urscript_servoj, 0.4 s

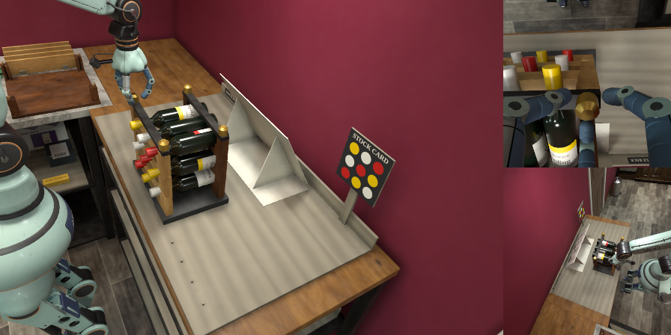R joints -19 -3 115 -2 63 -38, 351 112 298, 1 -1 -100, 53 85 0, 40, tips 0 -28 146, 24 14 146, -24 14 146. Torso joints 311. Base. Camera 121 -854 868, 44 62 -65, 86 -50 11
servoj([-0.3247, -0.0451, 2.0022, -0.0400, 1.0946, -0.6717])
rq_move(184)
set_thumb([0.000, -0.028, 0.146])
set_index([0.024, 0.014, 0.146])
set_middle([-0.024, 0.014, 0.146])
set_torso([0.311])
set_base([0.000, 0.000, 0.0000])

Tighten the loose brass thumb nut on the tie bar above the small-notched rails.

servoj([-0.3247, -0.0446, 2.0017, -0.0406, 1.0954, -1.5572])
rq_move(183)
set_thumb([0.000, -0.027, 0.147])
